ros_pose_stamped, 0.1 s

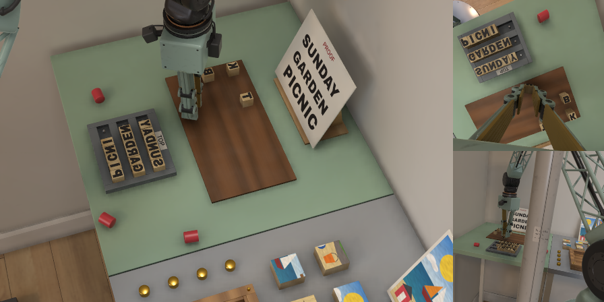R 672 461 51, 0 0 -100, 51 86 0, 23. Camera 397 -495 1274, 20 55 -81, 94 -33 1
pose: {position: {x: 0.6717, y: 0.4614, z: 0.0506}, orientation: {x: 0.265, y: 0.964, z: 0.000, w: 0.001}}
gripper: {position: 0.0226}

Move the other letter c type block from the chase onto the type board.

pose: {position: {x: 0.6717, y: 0.4614, z: 0.0416}, orientation: {x: 0.265, y: 0.964, z: 0.000, w: 0.001}}
gripper: {position: 0.0119}
